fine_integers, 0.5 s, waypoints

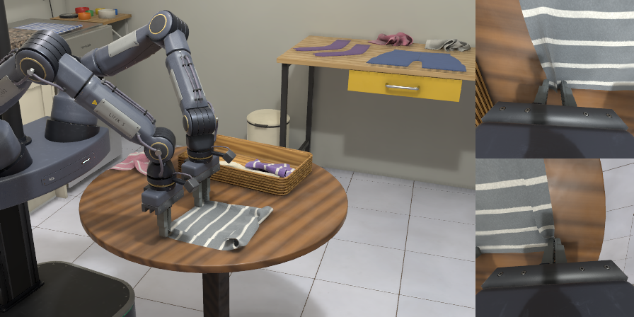R 558 -107 17, 0 0 -100, 0 -100 0, 2. L 553 80 13, 0 0 -100, -10 -99 0, 23. Camera 1275 -1134 731, -42 82 -39, 89 45 0
55790,-10712,1685,-31409,4,19,175,55293,8029,1333,31373,-1574,56,2334

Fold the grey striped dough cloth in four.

55795,-10720,1675,-31414,0,-7,0,55110,7372,1155,31371,-1569,44,1127
